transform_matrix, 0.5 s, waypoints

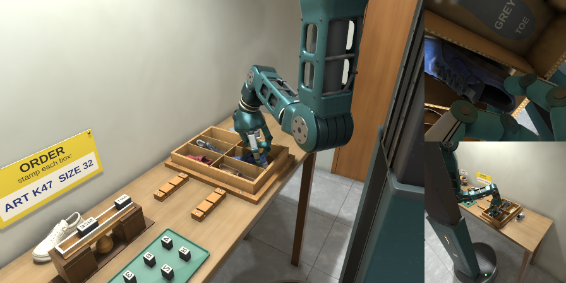R 220 -178 882, -27 8 -96, -93 24 28, 29, tips 0 30 107, 17 10 153, -17 10 153. Base. Camera 61 546 1356, 34 -80 -49, -93 -36 -6
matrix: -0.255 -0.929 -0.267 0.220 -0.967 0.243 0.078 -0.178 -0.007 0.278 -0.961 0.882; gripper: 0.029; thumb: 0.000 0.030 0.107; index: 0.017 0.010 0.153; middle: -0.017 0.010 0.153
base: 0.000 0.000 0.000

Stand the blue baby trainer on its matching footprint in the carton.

matrix: -0.254 -0.930 -0.267 0.220 -0.967 0.242 0.077 -0.178 -0.007 0.278 -0.961 0.882; gripper: 0.042; index: 0.026 0.016 0.152; middle: -0.026 0.015 0.153
